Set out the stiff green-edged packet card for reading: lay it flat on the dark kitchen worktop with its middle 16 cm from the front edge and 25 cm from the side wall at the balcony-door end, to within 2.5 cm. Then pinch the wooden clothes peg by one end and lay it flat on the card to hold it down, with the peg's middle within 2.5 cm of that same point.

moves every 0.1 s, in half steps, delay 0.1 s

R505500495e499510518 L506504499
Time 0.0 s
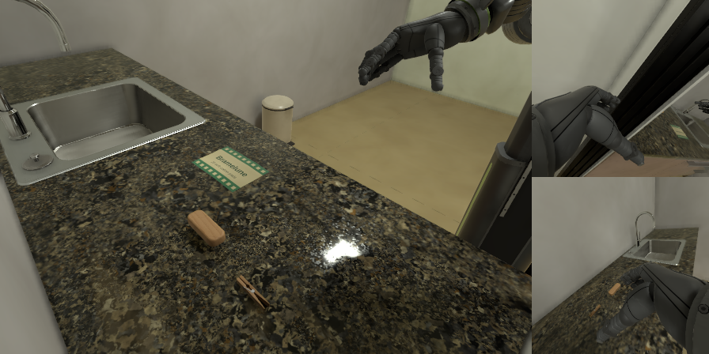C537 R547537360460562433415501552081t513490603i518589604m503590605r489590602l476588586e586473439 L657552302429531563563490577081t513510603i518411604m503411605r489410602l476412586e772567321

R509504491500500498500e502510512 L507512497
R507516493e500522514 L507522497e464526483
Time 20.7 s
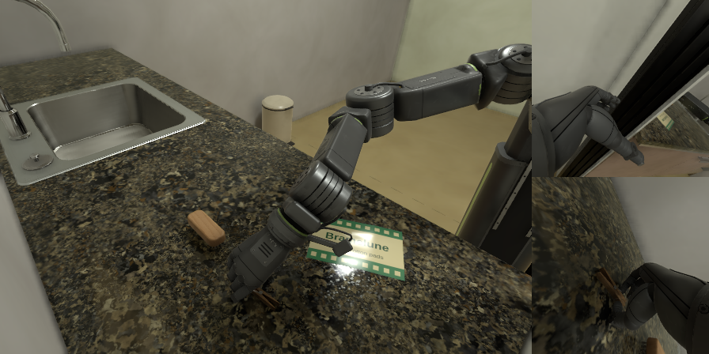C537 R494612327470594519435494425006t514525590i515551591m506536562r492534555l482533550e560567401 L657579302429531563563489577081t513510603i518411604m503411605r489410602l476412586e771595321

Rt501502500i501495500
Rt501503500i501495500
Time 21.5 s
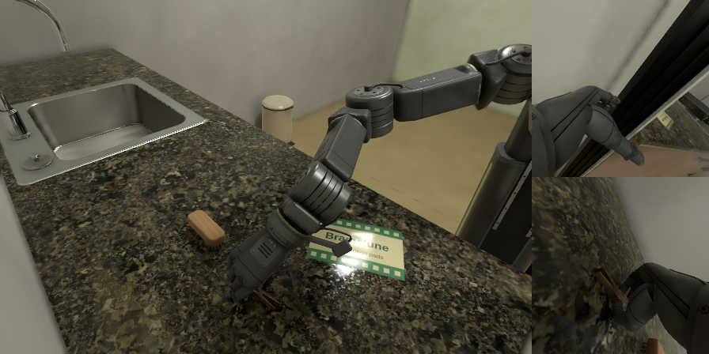C537 R494612326470594519434494425003t514527589i515548591m506536560r492534553l482533548e560568401 L657579302429531563563489577081t513510603i518411604m503411605r489410602l476412586e771595321

R508488501
R508474501t500502500m500500497r500500498l500500498
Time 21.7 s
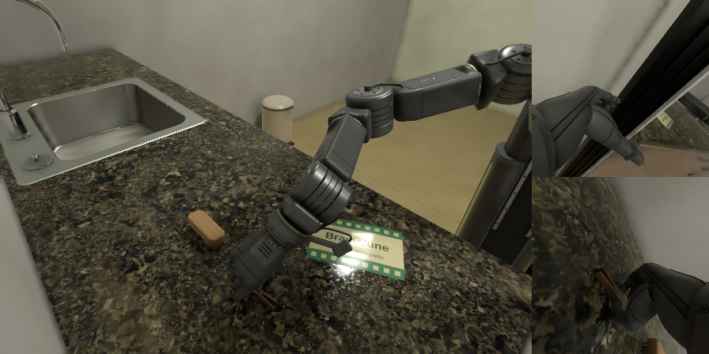C537 R494612326470594519435494425002t514527589i515548591m506536558r492534552l483533547e560567401 L657579302429531563563489577081t513510603i518411604m503411605r489410602l476412586e771595321

R508464501t500501500i500498500r500500498
R508458501m500501499r500501498l500501499
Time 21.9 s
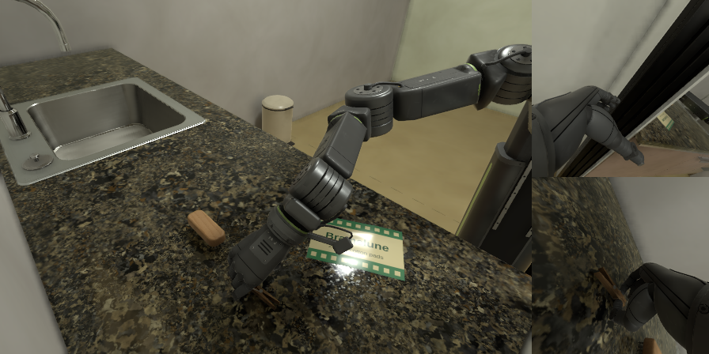C537 R494609326470594519435494425003t514527590i515548591m506536557r492534551l482533546e560566401 L657579302429531563563489577081t513510603i518411604m503411605r489410602l476412586e771595321

R506458501
R506458503t500503500i500497499r500501500
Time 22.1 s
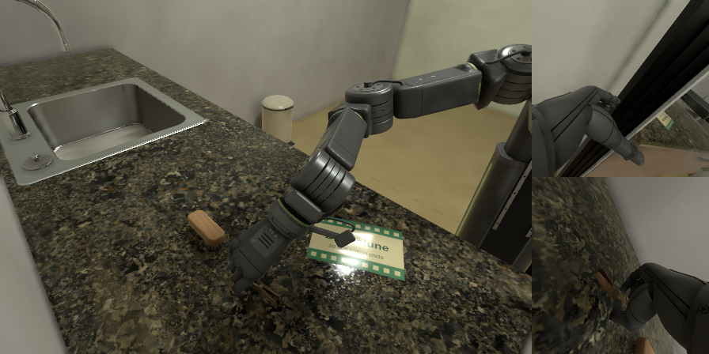C537 R494605326470594519435494425003t514527590i515548592m506537556r492535550l482533546e560565401 L657579302429531563563489577081t513510603i518411604m503411605r489410602l476412586e771595321

R506462501
R508476501
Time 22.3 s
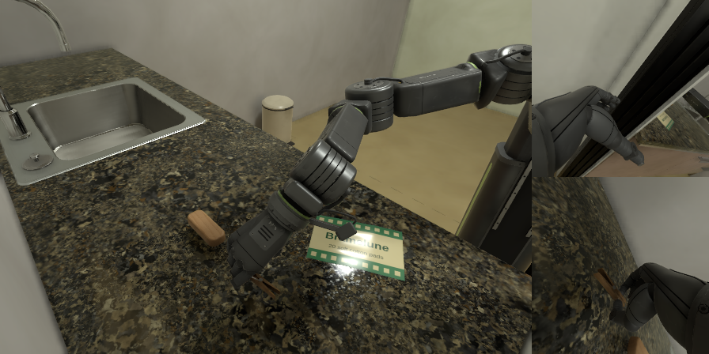C537 R494601327470594519435494425003t514527591i515548592m506537556r492535550l482534546e560564401 L657579302429531563563489577081t513510603i518411604m503411605r489410602l476412586e771595321

R506488501
hold
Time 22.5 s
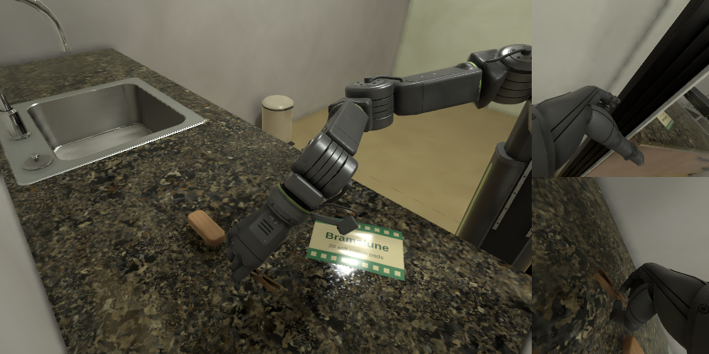C537 R494600326470594519435494425003t514527591i515548592m506537556r492535551l482534546e560564401 L657579302429531563563489577081t513510603i518411604m503411605r489410602l476412586e771595321

hold
R508500501
R512500504500498500500
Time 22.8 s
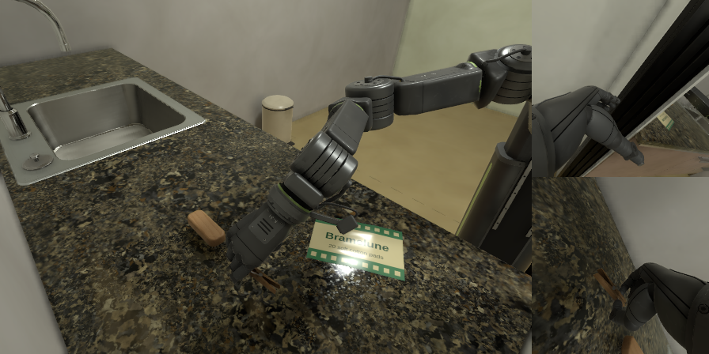C537 R494600326470594519435494425003t514527591i515548592m506537556r492535551l482534546e560564401 L657579302429531563563489577081t513510603i518411604m503411605r489410602l476412586e771595321

R530498514500492500500
R551494525500486500500
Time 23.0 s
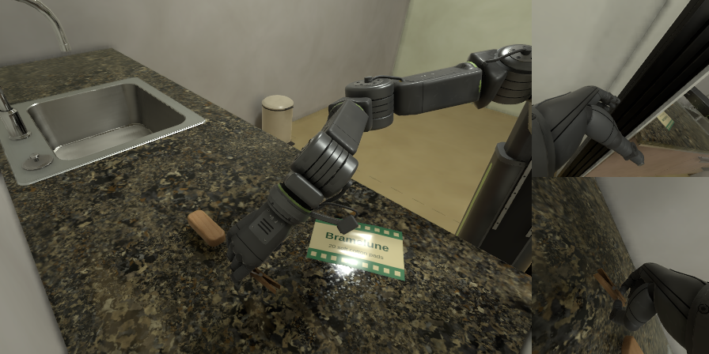C537 R494600327470594519435494424003t514527591i515548592m506537556r492535551l482534546e560563403 L657579302429531563563489577081t513510603i518411604m503411605r489410602l476412586e771595321

R579492541500480500500
R598492550500474500500
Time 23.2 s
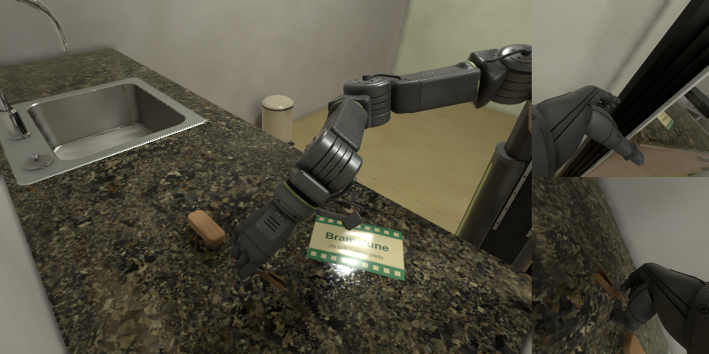C537 R498599329469593517439494421003t514527591i515548592m506537556r492535551l482534546e559563410 L657579302429531563563489577081t513510603i518411604m503411605r489410602l476412586e771595321

R611494556502470498500
R615498557502466498500t500503498i501496498
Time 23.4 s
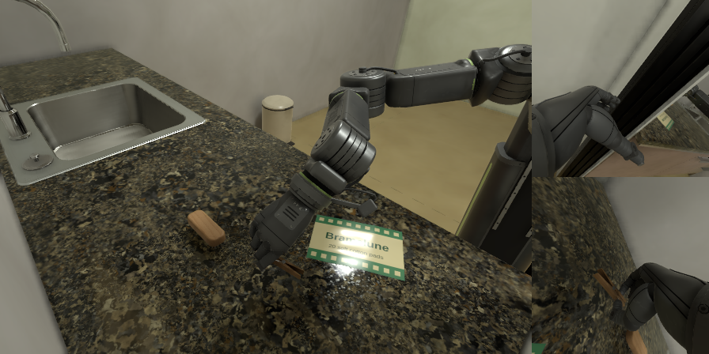C537 R506599333467593514445493417003t514527591i515548592m506537556r492535551l482534546e559560419 L657579302429531563563489577081t513510603i518411604m503411605r489410602l476412586e771595321

R617506557503464496500t500504498i501495498r500500499
R613514556501462496500m500500499l500500499
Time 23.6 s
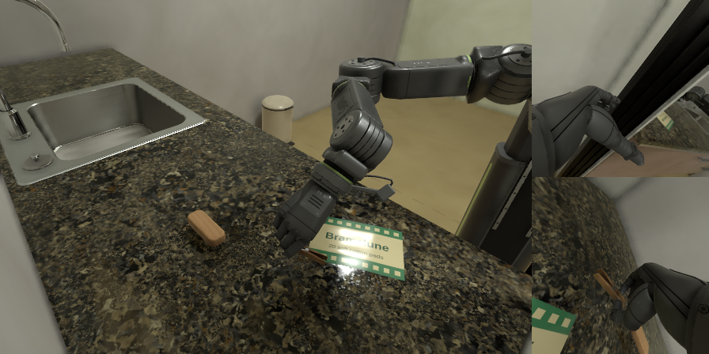C537 R518598340465593510456493410003t514527590i515548592m506537556r492535550l482534546e560557428 L657579302429531563563489577081t513510603i518411604m503411605r489410602l476412586e771595321

R608526554501460496500t501505498r500500498l500501499
R594536548503460496500i501495497m500500498
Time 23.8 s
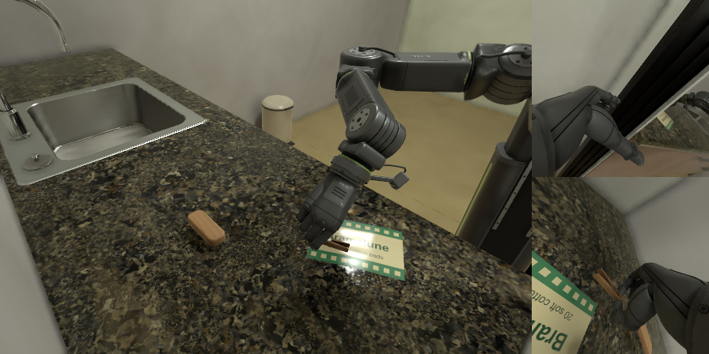C537 R525599343464593507464493407003t514527590i516547592m506537556r492535550l482534545e562553436 L657579302429531563563489577081t513510603i518411604m503411605r489410602l476412586e771595321

R574544535503466496500l500501499
R553546524503476496500r499501499
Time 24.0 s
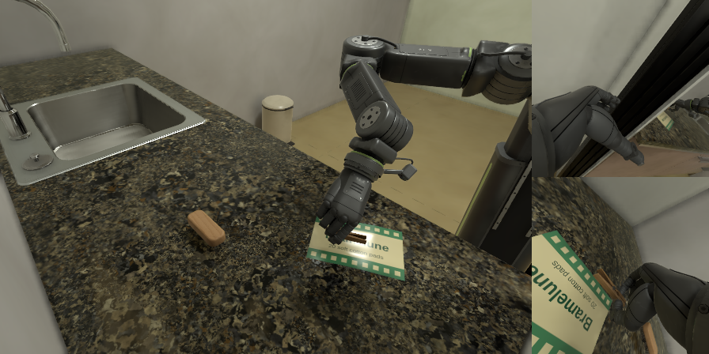C537 R533602347464593503475494403003t514527590i516547592m506537555r492535549l482535545e564550441 L657579302429531563563489577081t513510603i518411604m503411605r489410602l476412586e771595321

R533542513500486498500
R521534507t500504499
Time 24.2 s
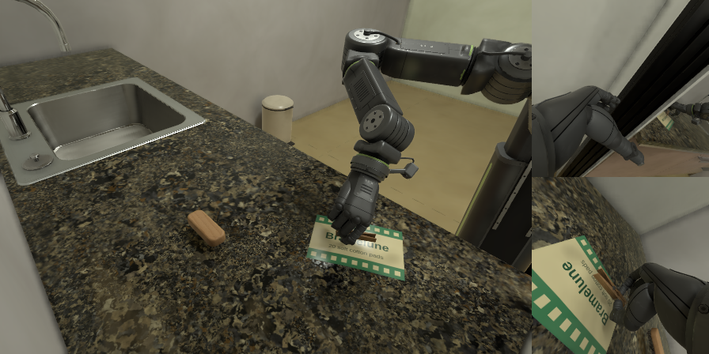C537 R536606349464593501481494402003t514527590i516547592m506537554r492535548l482535544e565549442 L657579302429531563563489577081t513510603i518411604m503411605r489410602l476412586e771595321

R512528502t500503499i500497498m500500501r500500501l500499501
R510522501m500500502r500499502
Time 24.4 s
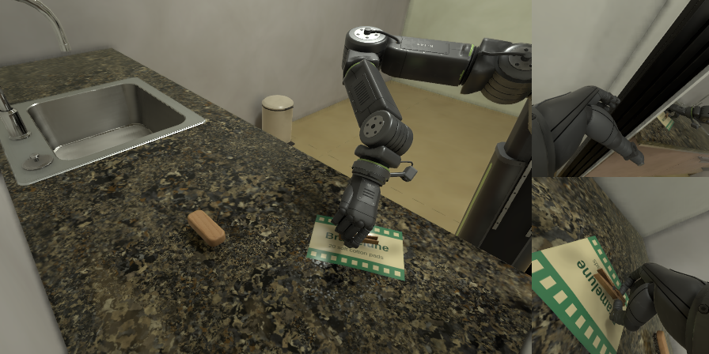C537 R537609350464593500483494402003t514527591i516547592m506537554r491536548l482535544e565549443 L657579302429531563563489577081t513510603i518411604m503411605r489410602l476412586e771595321

R508514499
Rl501500501
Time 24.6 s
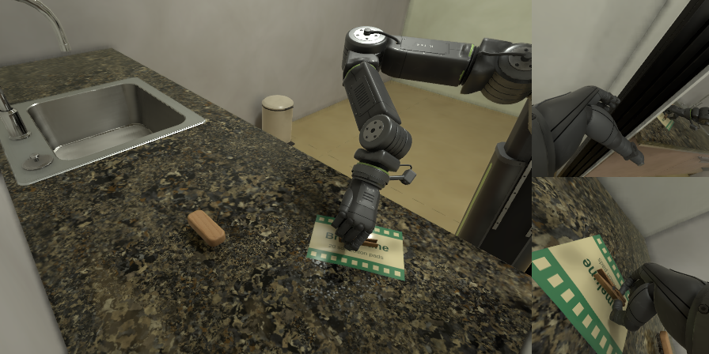C537 R537611350464593500483494402003t514527591i515548592m506537556r491535550l482534545e565549442 L657579302429531563563489577081t513510603i518411604m503411605r489410602l476412586e771595321

hold
hold
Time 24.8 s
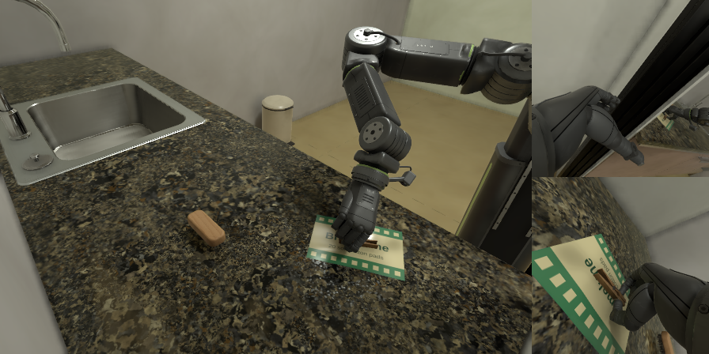C537 R537611350464593500483494402003t514527591i515548592m506537556r491535550l482534546e565549442 L657579302429531563563489577081t513510603i518411604m503411605r489410602l476412586e771595321

hold
hold
R506504499
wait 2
R508504499
hold
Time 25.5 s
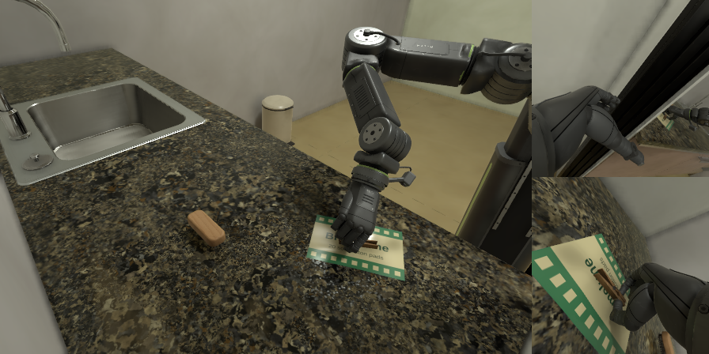C537 R538611350464593500483494402003t514527591i515548592m506537556r491535550l482534546e565549442 L657579302429531563563489577081t513510603i518411604m503411605r489410602l476412586e771595321

hold
Rm500500501
R506502499t500501499i500498499
Rt500499500i500501500m500500499
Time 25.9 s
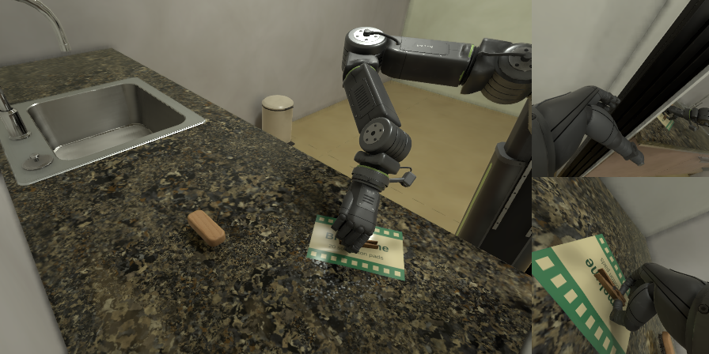C537 R538611350464593500483494402003t514527590i515548592m506537557r491535550l482534546e565549442 L657579302429531563563489577081t513510603i518411604m503411605r489410602l476412586e771595321

Rm500500499
Rt500498500i500502500
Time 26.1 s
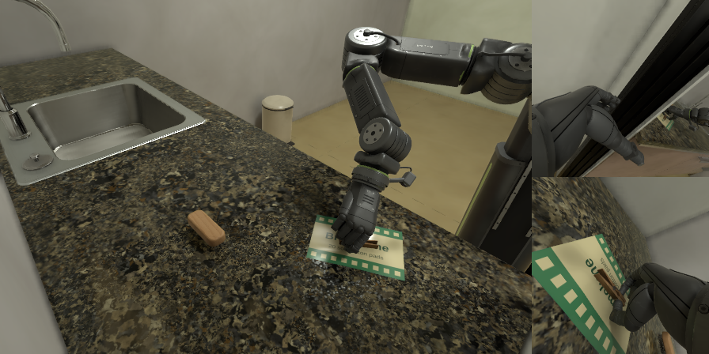C537 R538611349464593500483494402004t514526590i515548592m506537556r491535550l482534546e564549442 L657579302429531563563489577081t513510603i518411604m503411605r489410602l476412586e771595321

Rt500498500i500502500
Rt500496500i500503500
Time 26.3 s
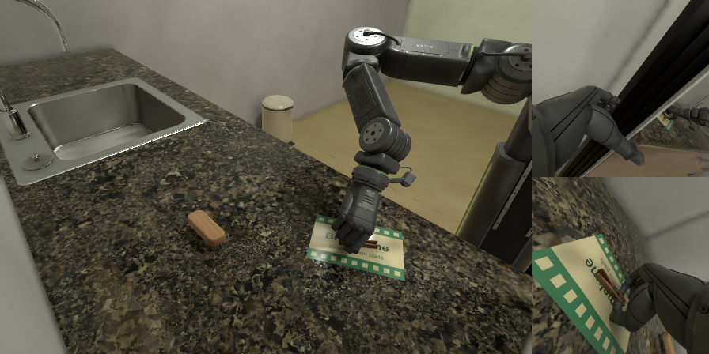C537 R538611349464593500483494402006t514525590i515550592m506537556r491535550l482534546e564549442 L657579302429531563563489577081t513510603i518411604m503411605r489410602l476412586e771595321

Rt500499500i499505500m500500502r500500502l500500501
Rm500500504l500499502
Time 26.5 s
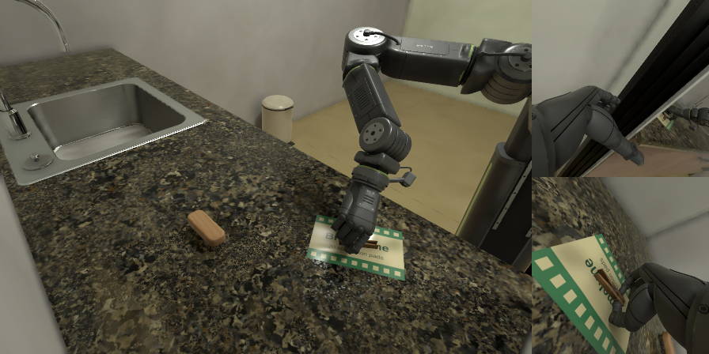C537 R538611349464593500483494402009t514523590i515551592m506537556r491535550l482534546e564549442 L657579302429531563563489577081t513510603i518411604m503411605r489410602l476412586e771595321

Rt501502500m500500505r500500503l500499503
Rt501501500m500500504l500499502
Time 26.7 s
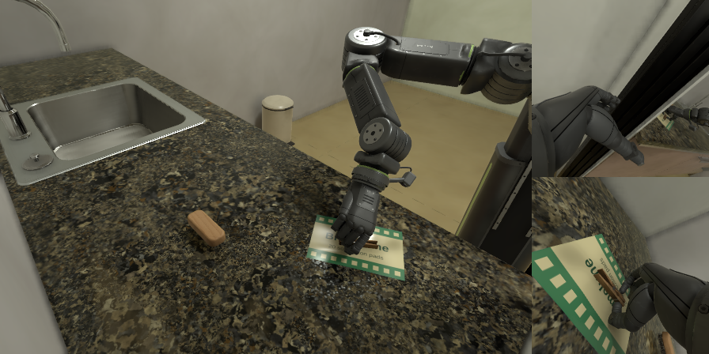C537 R538611349464593500483494402009t514524590i514555592m506537559r491535552l482533547e564549442 L657579302429531563563489577081t513510603i518411604m503411605r489410602l476412586e771595321

Rl500499502
Rr500500501l500500501
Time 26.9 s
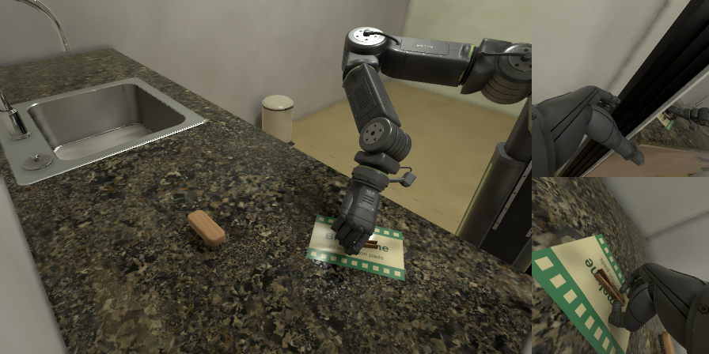C537 R538611349464593500483494402009t514524590i514555592m506537561r491535554l482533549e564549442 L657579302429531563563489577081t513510603i518411604m503411605r489410602l476412586e771595321

R508490499m500500501r500500501l501500501
R508472499t500499500
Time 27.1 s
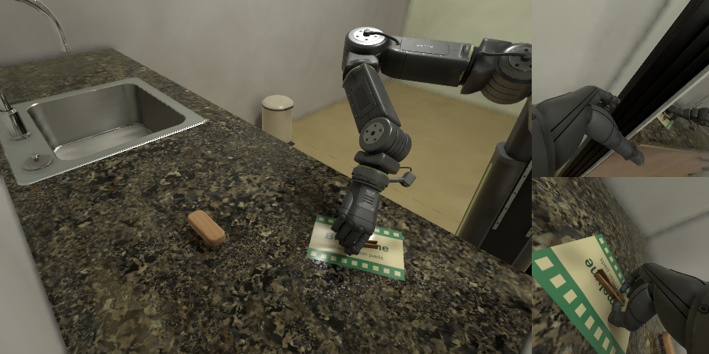C537 R538611349464593501483494402009t515524590i514555592m506537562r491535554l482533549e565549442 L657579302429531563563489577081t513510603i518411604m503411605r489410602l476412586e771595321

R512444500t499493501i499506500r500499501
R516422498t499490501i499509500
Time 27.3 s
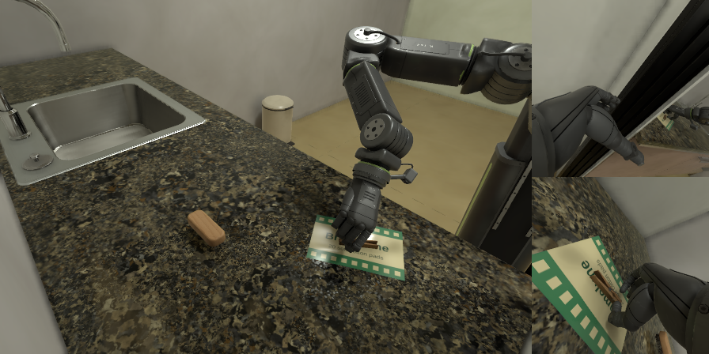C537 R538605349464593500483494402014t514521591i514558592m506537562r491534555l482533550e565548443 L657579302429531563563489577081t513510603i518411604m503411605r489410602l476412586e771595321

R522406499
R529400498t500496499
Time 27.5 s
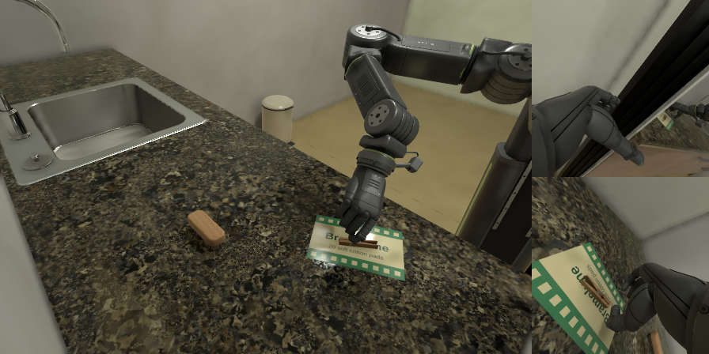C537 R539599350464593500483494402021t514516591i514562592m506537562r491534555l482533550e566547444 L657579302429531563563489577081t513510603i518411604m503411605r489410602l476412586e771595321

R531406498t500499499
R527418498
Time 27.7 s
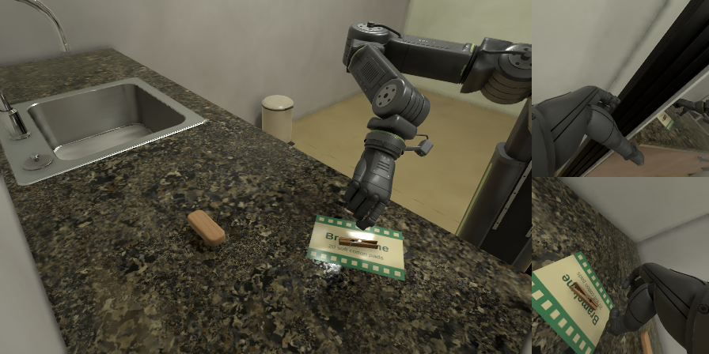C537 R541590350464593500483494402023t514515591i513564592m506537562r491534555l482533550e566546445 L657579302429531563563489577081t513510603i518411604m503411605r489410602l476412586e771595321

R521444497e505502511
R514472498e505502509
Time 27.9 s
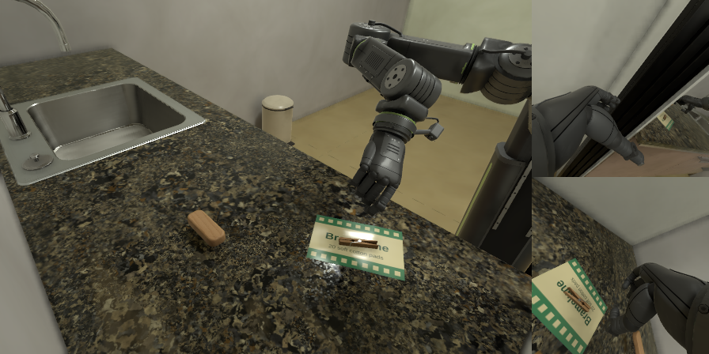C537 R543584350464593500483494402023t514515590i513564592m506537562r491534555l482533550e566546445 L657579302429531563563489577081t513510603i518411604m503411605r489410602l476412586e771595321

Re507496511
R507500497
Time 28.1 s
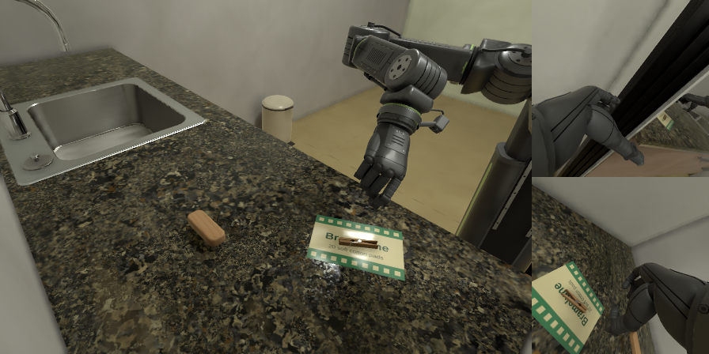C537 R543582350464593500483494402023t514515590i513564592m506537562r491534555l482533550e566547445 L657579302429531563563489577081t513510603i518411604m503411605r489410602l476412586e771595321

hold
hold
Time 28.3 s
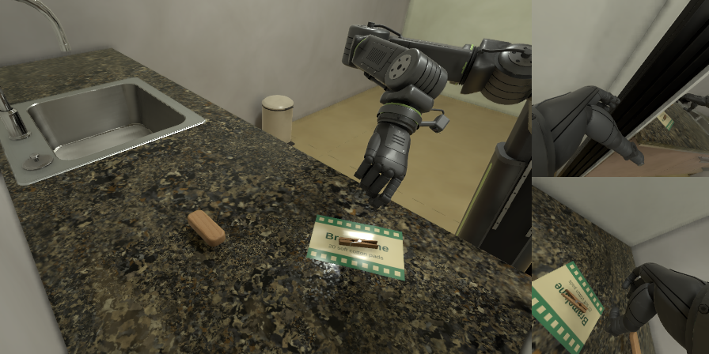C537 R543582349464593500483494402023t514515590i513564592m506537562r491534555l482533550e566547444 L657579302429531563563489577081t513510603i518411604m503411605r489410602l476412586e771595321

R506502499
hold
hold
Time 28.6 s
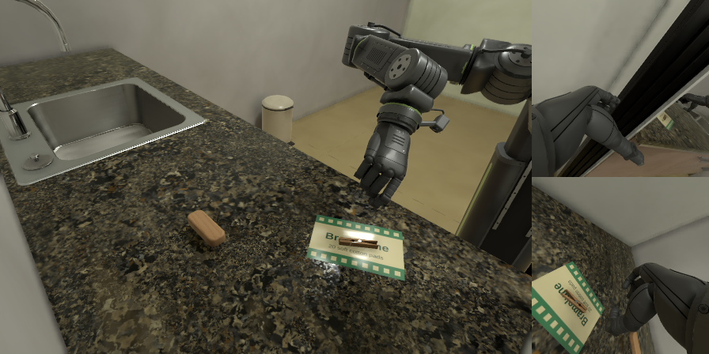C537 R543582350464593500483494402023t514515590i513564592m506537562r491534555l482533550e566547445 L657579302429531563563489577081t513510603i518411604m503411605r489410602l476412586e771595321

hold
hold
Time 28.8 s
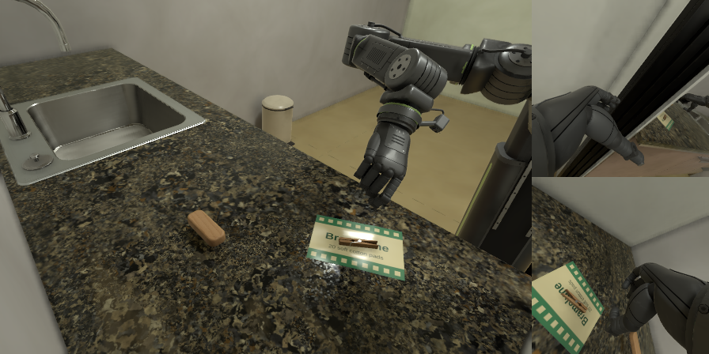C537 R543582350464593500483494402023t514515590i513564592m506537562r491534555l482533550e566547445 L657579302429531563563489577081t513510603i518411604m503411605r489410602l476412586e771595321

hold
hold
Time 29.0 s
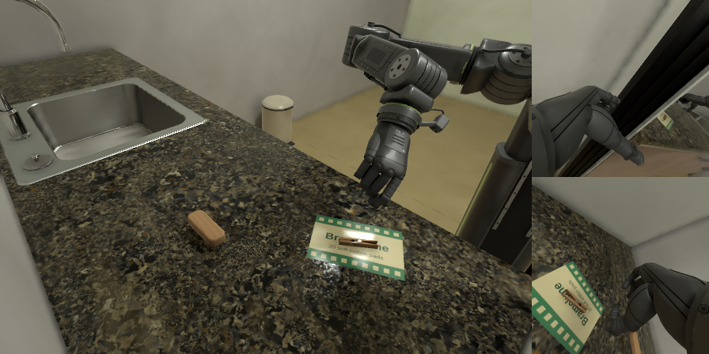C537 R543582350464593500483494402023t514515590i513564592m506537562r491534555l482533550e566547445 L657579302429531563563489577081t513510603i518411604m503411605r489410602l476412586e771595321

hold
hold
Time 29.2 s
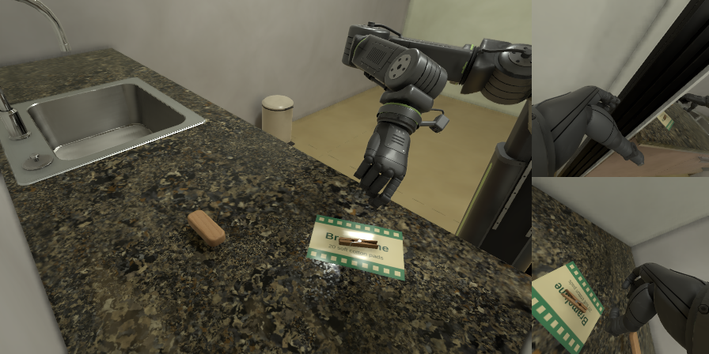C537 R543582350464593500483494402023t514515590i513564592m506537562r491534555l482533550e566547445 L657579302429531563563489577081t513510603i518411604m503411605r489410602l476412586e771595321

hold
hold
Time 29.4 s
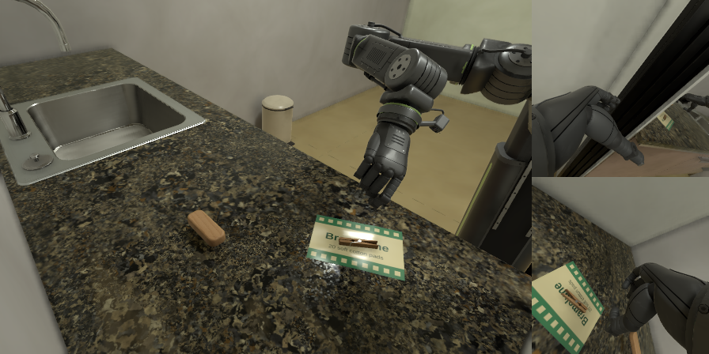C537 R543582350464593500483494402023t514515590i513564592m506537562r491534555l482533550e566547445 L657579302429531563563489577081t513510603i518411604m503411605r489410602l476412586e771595321

done
